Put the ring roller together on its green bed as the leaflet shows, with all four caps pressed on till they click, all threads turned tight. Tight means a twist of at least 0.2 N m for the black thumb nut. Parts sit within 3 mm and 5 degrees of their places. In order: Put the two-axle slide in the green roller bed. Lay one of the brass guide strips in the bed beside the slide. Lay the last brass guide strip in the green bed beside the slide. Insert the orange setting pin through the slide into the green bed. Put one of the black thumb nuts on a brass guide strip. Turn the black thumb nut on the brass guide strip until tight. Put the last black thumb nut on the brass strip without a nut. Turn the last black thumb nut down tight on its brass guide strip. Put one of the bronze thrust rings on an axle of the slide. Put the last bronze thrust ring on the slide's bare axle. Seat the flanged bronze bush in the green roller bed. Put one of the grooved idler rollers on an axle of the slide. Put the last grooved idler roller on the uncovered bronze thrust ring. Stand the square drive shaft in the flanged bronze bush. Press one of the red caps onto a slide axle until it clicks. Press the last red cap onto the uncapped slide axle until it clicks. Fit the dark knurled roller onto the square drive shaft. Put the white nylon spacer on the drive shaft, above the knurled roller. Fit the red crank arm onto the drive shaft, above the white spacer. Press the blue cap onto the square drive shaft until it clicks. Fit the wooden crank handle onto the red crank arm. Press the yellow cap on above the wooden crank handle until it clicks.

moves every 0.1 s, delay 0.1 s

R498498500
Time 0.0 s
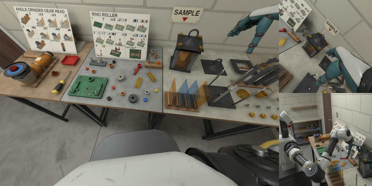C559 R604560342500600500489500599096t515488623i521606624m504606625r487607622l472604602e627556254 E494555

R499495500e500499500
R499490500e498500504
R499482500e496499508
R498476500e495495511
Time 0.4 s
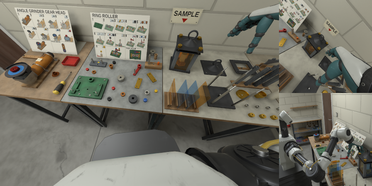C558 R604560343500600500489500599096t515488623i521606624m504606625r487607622l472604602e626559257 E494555

R498471500e491495516
R498467500e488496522
R498469501e489491518
R498474501e494484507
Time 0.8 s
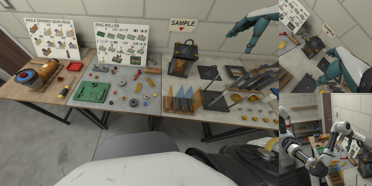C557 R603559346500600500489500599096t515488623i521606624m504606625r487607622l472604602e621569268 E494555

R499475500e497480503
R499474500e497480503
R498475500e499478500
R498476501e499477499
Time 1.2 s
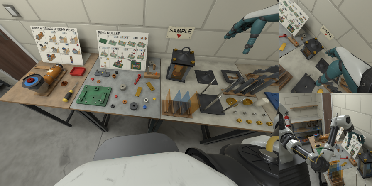C556 R603559348500600500489500599096t515488623i521606624m504606625r487607622l472604602e619570271 E494555

R498476501e500477499
R498476501e500477499
R498479500e503475493
R498485500e506477489
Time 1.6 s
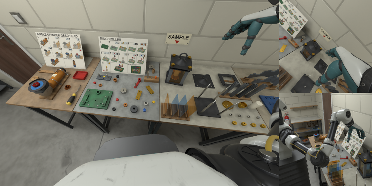C556 R603561349500600500489500599096t515488623i521606624m504606625r487607622l472604602e619571272 E494555

hold
hold
hold
hold
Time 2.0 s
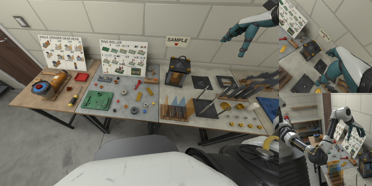C555 R603562349500600500489500599096t515488623i521606624m504606625r487607622l472604602e620571271 E494555

hold
hold
R494508504500502500500t500511501i500489501m500488500r500488500l500491504
R489522509500504500500
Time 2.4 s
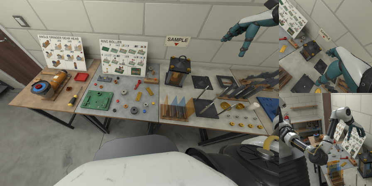C556 R602563350500600500490500600096t515491624i521602625m504603625r488603622l472602604e619571271 E494555

R483539515500507500500t500513501i500487500m500488500r500489500l500494503
R478550519500509499500t500508500m500494500r500494500l500496502
R475557522500509499500t500512501i500494501r500494500l501494503
R475556522500508500500t500504500i500496500m500496500l501493502
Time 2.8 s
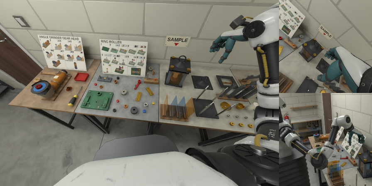C555 R595582357500600500501500600069t515506625i521589626m504591625r488591622l472593608e610588276 E494555

R479547518500507500500t500502500m500495500r500496500
R485533512500505499500t500507500i500497500m500497500
R492517505t501525496i500489499m500493499
Rt500503500i500497500m500498500
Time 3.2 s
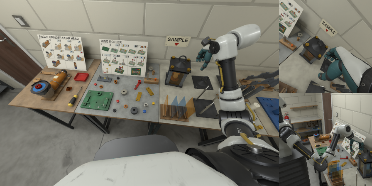C556 R589598362500600500508500600051t515518624i521582625m504586625r488587622l473588609e596603280 E494555

R499498499t500490500i500504500m500501500
Rm500502500
Rm500501500
hold
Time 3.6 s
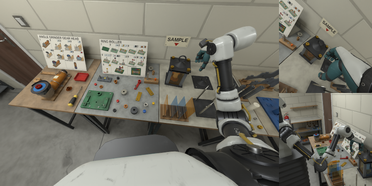C556 R589598362500600500508500600063t515508624i521586625m504586625r488587622l473588609e596603280 E494555

hold
R497496499
hold
hold
R498497499
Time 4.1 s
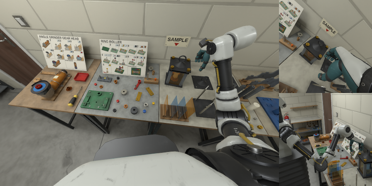C556 R589597362500600500508500600063t515508624i521586625m504586625r488587622l473588609e595604280 E494555

hold
hold
hold
B501503500
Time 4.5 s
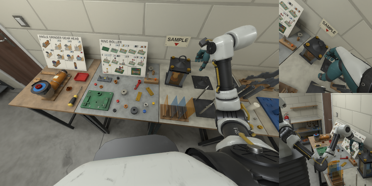C556 R589597362500600500508500600063t515508624i521586625m504586625r488587622l473588609e595603281 E494555

B502510501
B504518502
B506525503
B508533504
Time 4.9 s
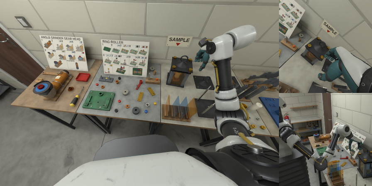C555 R587597362500600500508500600063t515508624i521586625m504586625r488587622l473588609e592604282 E494555

B510540505
B511546506
B512551507
B513556507
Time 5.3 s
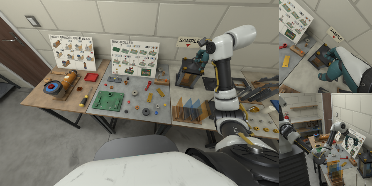C556 R588597362500600500508500600063t515508624i521586625m504586625r488587622l473588609e593604281 E494555

B514560507
B515565508
B515567509
B516570509
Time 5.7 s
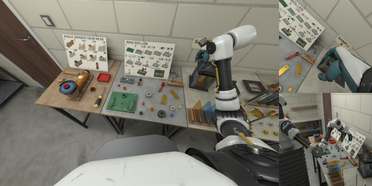C556 R588597362500600500508500600063t515508624i521586625m504586625r488587622l473588609e594604281 E494555

B517570508
B517570508
B516570509
B515568509
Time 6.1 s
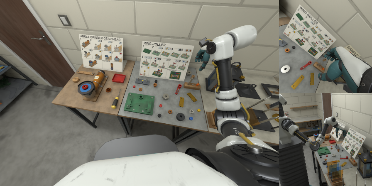C556 R589597362500600500508500600063t515508624i521586625m504586625r488587622l473588609e599603280 E494555

B515565508
B515561507
R501499499 B514558507
B512553507
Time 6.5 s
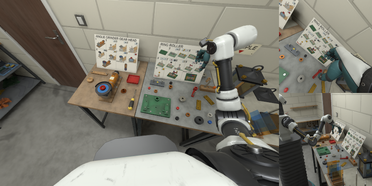C556 R589597362500600500508500600063t515508624i521586625m504586625r488587622l473588609e596603280 E494555

B511548506
B510541505
B508534504
B506527503
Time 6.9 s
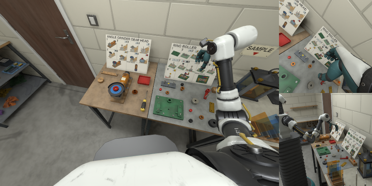C556 R590597362500600500508500600063t515508624i521586625m504586625r488587622l473588609e597603280 E494555

B505520503
B503513502
hold
hold
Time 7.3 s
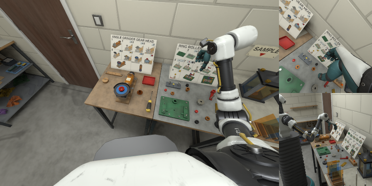C556 R590597362500600500508500600063t515508624i521586625m504586625r488587622l473588609e597603280 E494555

hold
hold
hold
hold
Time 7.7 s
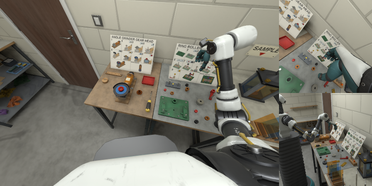C556 R589597362500600500508500600063t515508624i521586625m504586625r488587622l473588609e594603281 E494555

E492498
E471495
R501499499 E447490
E436488
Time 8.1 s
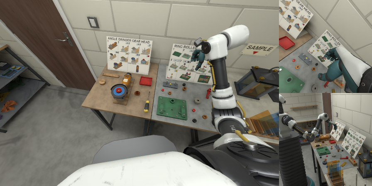C554 R570598372500600500495500600063t515508624i521586625m504586625r488587622l473588609e587604292 E487554

E446490
hold
hold
hold
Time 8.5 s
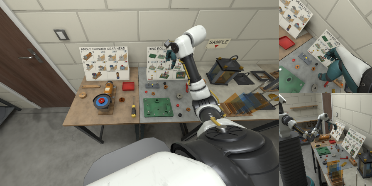C553 R548598380500600500480500598063t515508624i521586625m504586625r488587622l473588609e577605303 E478552

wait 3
R498500499
R496509503500501500500
R493522507
R490538513500501500500
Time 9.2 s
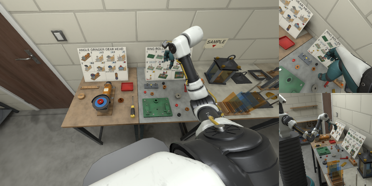C553 R547601381500600500481500598063t515508624i521586625m504586625r488587622l473588609e574607303 E478552

R488550517500502500500
R486557518500503500500
R485558517501504499500
R485559516501504499500
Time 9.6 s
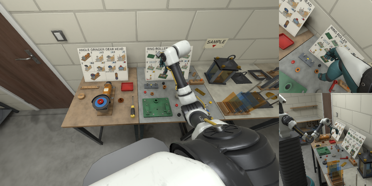C553 R542621388500600499484501599063t515508624i521586625m504586625r488587622l473588609e562616299 E478552

R485557516501505500500
R484557515501506500500
R482557515501506500500
R481557513501506499500
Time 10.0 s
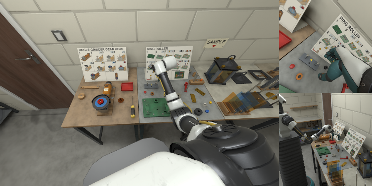C553 R536645395500600499491501600063t515508624i521586625m504586625r488587622l473588609e550621296 E478552

R481555512501506499500
R484544508
R489530504501503500500
R494514502
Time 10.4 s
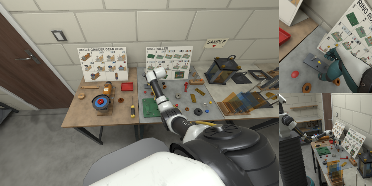C553 R530666399501600499497501600063t515508624i521586625m504586625r488587622l473588609e541621296 E478552

hold
R500498499501500500500
hold
hold
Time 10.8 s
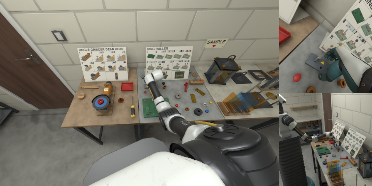C553 R529669400500600500498500600063t515508624i521586625m504586625r488587622l473588609e540622296 E478552

hold
hold
R501498499
hold
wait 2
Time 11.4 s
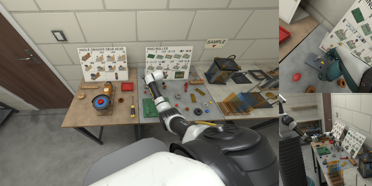C553 R529669400500600500498500600063t515508624i521586625m504586625r488587622l473588609e540622296 E478552

hold
R499500499
R499503499
R500504499
R500504499
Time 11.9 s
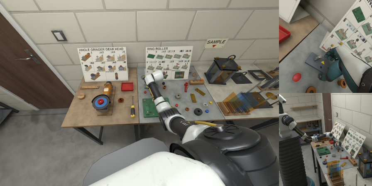C553 R529670400500600500498500600063t515508624i521586625m504586625r488587622l473588609e540621296 E478552

R500504499
R500504499
R500504499
R499504499
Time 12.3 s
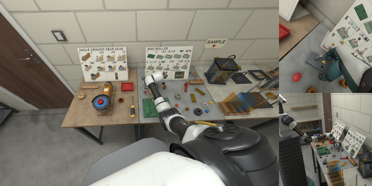C553 R530673400500600500498500600063t515508624i521586625m504586625r488587622l473588609e540621296 E478552

R499505499
R500505499
R500504499
R500503499
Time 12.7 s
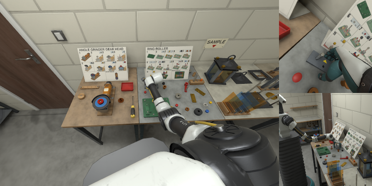C553 R530675400500600500498500600063t515508624i521586625m504586625r488587622l473588609e540621296 E478552

hold
R499498498
hold
hold
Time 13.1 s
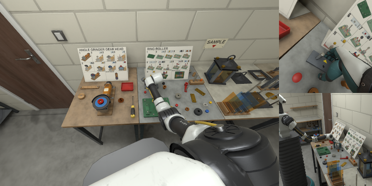C553 R530675400500600500498500600063t515508624i521586625m504586625r488587622l473588609e540621296 E478552

hold
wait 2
R501498499t500505500i500495500m500495500r500495500l500494500
R501498500
Rt500505500i500495500m500495500r500495500l500494500
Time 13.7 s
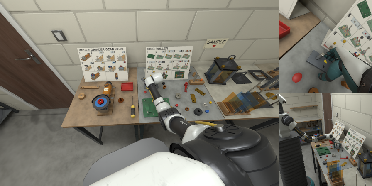C553 R530675400500600500498500600056t515511624i521583625m504582625r488583622l473583609e540621296 E478552

R500499500t500504500i500495500m500495500r500495500l500494500
Rt500504500i500495500m500495500r500495500l500494500
Rt500504500i500495500m500501500r500495500l500494500
Rt500504500i500499500r500500499l500494500
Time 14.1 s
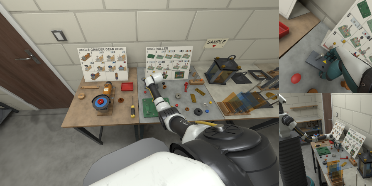C553 R530675401500600500498500600049t515515624i521579626m504579625r488578622l473576609e540621297 E478552

Rt500504500r500501500l500494500
Rt500508499i500495499m500496499r500498500l500502500
Rt501525494i500485497m500491498r500496500
Rt503540486i499476494m500487497r500493499
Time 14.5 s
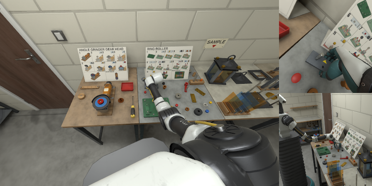C553 R530675401500600500498500600045t515518624i521578625m504579625r487579622l473575609e540621297 E478552

Rt504543483i499474494m500487497r500492499
Rt504544483i499473494m500486497l500498500
R500498499
Ri500473493m501486497r501492499
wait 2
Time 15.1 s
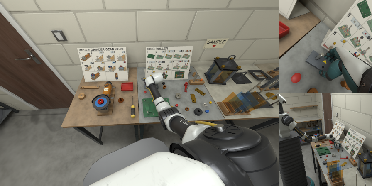C553 R530675401500600500498500600044t516519624i522577625m504578625r488578622l473574609e540621297 E478552

R499497498
R499494498
R499489498
R500482496
R501471483501499500500
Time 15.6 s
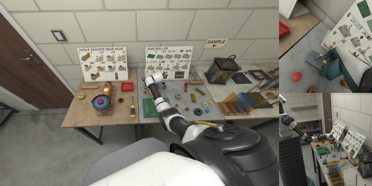C553 R530672399500600500498500600044t516519625i522577625m504578625r488577622l473574609e540622295 E478552

R502463467
R503466452501498500500
R505474444
R506482440500498500500
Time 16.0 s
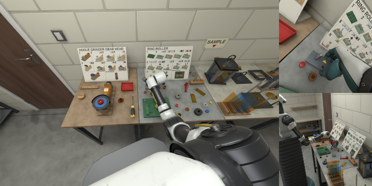C553 R532662383500600501496499600044t516519625i522577625m504577625r488577622l473574609e548630281 E478552

R507485441
R507488440499499500500
R507493439499499500500
R506502442
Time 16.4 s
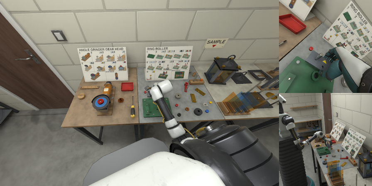C553 R535659360500600501495499600044t516519625i522577625m504577625r488577622l473574609e558634262 E478552

R504510446499499500500
R502513459
R500510474500499500500
R499504488500499500500
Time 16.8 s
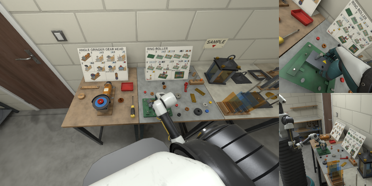C552 R536664344501600500494500600044t516519625i522577625m504577625r488577622l473574609e561635246 E478552

hold
hold
hold
hold
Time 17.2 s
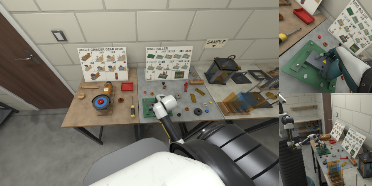C553 R536664342500600500493500600044t516519625i522577625m504577625r488577622l473574609e562634244 E478552

hold
hold
R498498500
hold
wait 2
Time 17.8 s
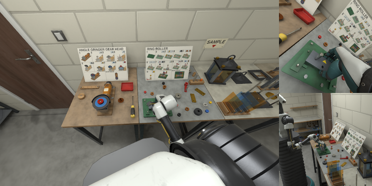C553 R536665342500600500493500600044t516519625i522577625m504577625r488577622l473574609e561635244 E478552

R499497499
R501499499500499499500
R502501499t502544482r501492498
R502502500499499498500
R501502500
R500503500
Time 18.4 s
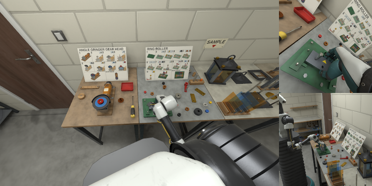C553 R537667342502600499492501600043t516519624i522577625m504577625r488577621l473574609e562634244 E478552

R499503500
R497501499
R496499499
R496500499500500501500
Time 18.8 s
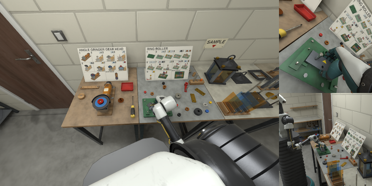C553 R537669342502600499492501600043t516519625i522577625m504577625r488577621l473574609e561635243 E478552

R498501499500500503500
R499502499500500504500
R500503499500500503500
hold
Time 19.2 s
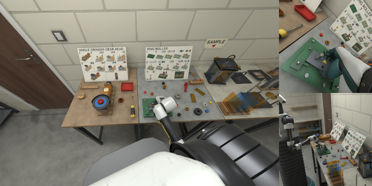C553 R537670342499600499492501600043t516519624i522577625m504577625r488577621l473574609e563634243 E478552

R499500498r500493499
hold
hold
hold
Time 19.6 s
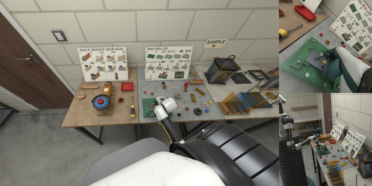C552 R537671342498600500492500600043t516519624i522577625m504577625r488577622l473574609e564634243 E478552

Rt500531491i499482497m500491498r500495499
Rt500507499i500496500m500498500r500499500
R498498499t500498500i500501500m500502500r500502500l500502500
R499498498t500497500i500503500m500504500r500503500l500504500
R499498496t500492500i500506500m500506500r500506500l500509500
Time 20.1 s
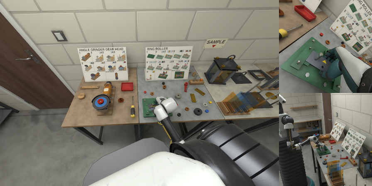C553 R537670342498600500492500600049t516517625i522580626m504580625r488579622l473576609e564634242 E478552

R499499496t500490500i500509500m500509500r500508500l500510500
R499499497t499494500i500508500m500506500r500504500
R499499498t499499500i500501500m500502500r500499500
Ri499495500r500498500l500501500
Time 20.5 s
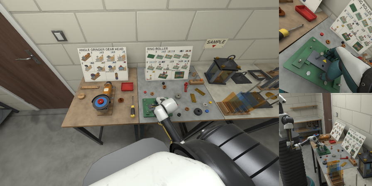C552 R537670341498600499492501600065t515509625i522589626m504587626r488585622l473585609e564634242 E478552

Rm500498500
R499498502t500501500m500496500
R499496503i500497500
R499491502
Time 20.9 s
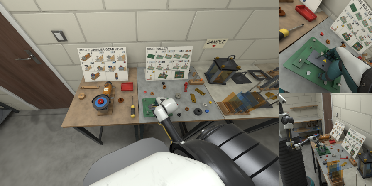C552 R537670341498600499492501600059t515510625i521584626m504584626r488584622l472586609e564634242 E478552

R499486501
R499483500
R499484500
R499489500
